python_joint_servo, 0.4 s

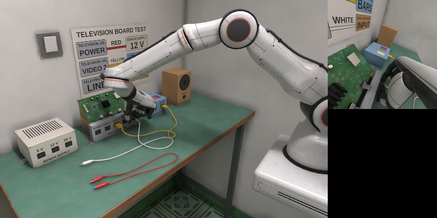R joints -26 46 74 -66 89 118, 725 148 35, 27 -3 -96, -12 -99 0, 0, tips 23 52 154, 27 79 157, 9 64 89, -15 61 80, -31 59 72. Torso joints 464. Base. Camera 45 789 508, 57 -71 -41, -78 -63 0
arm.servo_j([-0.458, 0.804, 1.288, -1.160, 1.561, 2.063])
arm.gripper.move(0.000)
arm.move_thumb(0.023, 0.052, 0.154)
arm.move_index(0.027, 0.079, 0.157)
arm.move_middle(0.009, 0.064, 0.089)
arm.move_ring(-0.015, 0.061, 0.080)
arm.move_little(-0.031, 0.059, 0.072)
torso.move(0.464)
base.move(0.000, 0.000, 0.000)

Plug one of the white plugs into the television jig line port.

arm.servo_j([-0.458, 0.805, 1.289, -1.160, 1.560, 2.065])
arm.gripper.move(0.013)
arm.move_thumb(0.024, 0.041, 0.155)
arm.move_index(0.025, 0.090, 0.157)
arm.move_middle(0.009, 0.063, 0.097)
arm.move_ring(-0.014, 0.057, 0.085)
arm.move_little(-0.031, 0.058, 0.077)
